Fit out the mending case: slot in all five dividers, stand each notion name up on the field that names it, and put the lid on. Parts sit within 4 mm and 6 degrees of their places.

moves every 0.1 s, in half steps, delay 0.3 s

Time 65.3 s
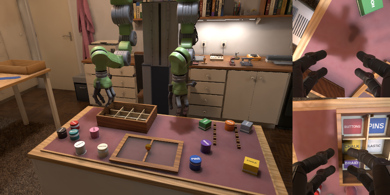C523 R442614495500600500595500468022t518481646i518519646m482519646r482481646e462572567 L539614466500600501522501402054t518535646i518466646m482465646r482535646e557567539

L629502475499548497500
L629502475499548497500
L629502475499548497500
L629502475499548497500
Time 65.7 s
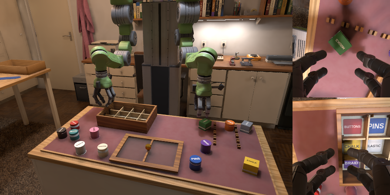C523 R442614495500600500595500468022t518481646i518519646m482519646r482481646e462572567 L566614460499600501488500401054t518535646i518466646m482465646r482535646e561564536

L628502477499548497500
L622504476498544499500
L612508479498538499500
L586514485499524497500
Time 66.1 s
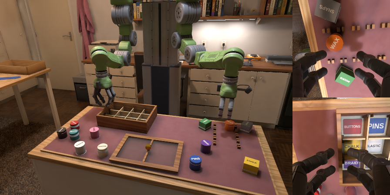C523 R442614495500600500595500468022t518481646i518519646m482519646r482481646e462572567 L592614454500600501455500411054t518535646i518466646m482465646r482535646e568560527

L558518491499512497500
L528512496
hold
hold
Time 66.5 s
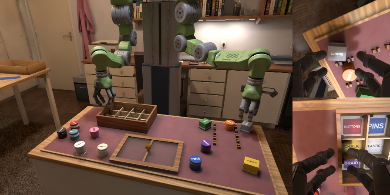C523 R443614495500600500595500468022t518481646i518519646m482519646r482481646e462572567 L615615450500600501433500426054t518535646i518466646m482465646r482535646e579556518

L499502502
hold
hold
hold
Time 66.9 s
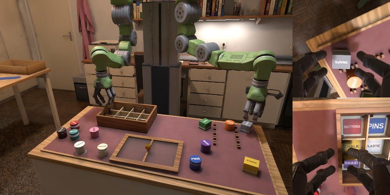C523 R442614495500600500595500468022t518481646i518519646m482519646r482481646e462572567 L619616449500600500432500427054t518535646i518466646m482465646r482535646e580556516

hold
R497502503 L497500503
hold
hold
